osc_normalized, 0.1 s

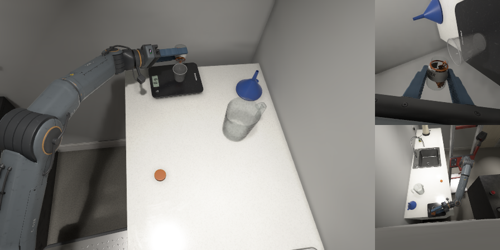R 777 -600 124, 19 -96 -20, 43 27 -87, 47. Camera 57 -417 868, 46 -16 -87, -22 -97 6

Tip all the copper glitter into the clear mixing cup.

[-0.012, -0.003, 0.000, 0.003, -0.069, -0.012, 0.31]
